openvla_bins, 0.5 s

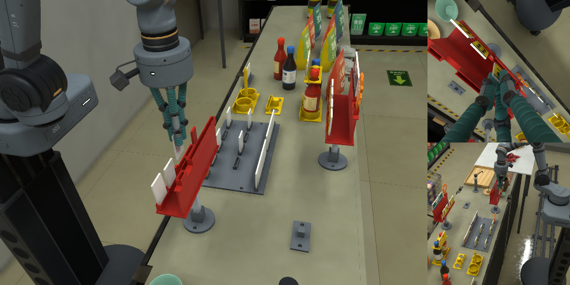R -75 -13 704, 8 79 60, -95 -11 28, 8. Base. Camera 649, -9 -80 -60

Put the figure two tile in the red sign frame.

129 145 140 129 129 127 1 128 128 128
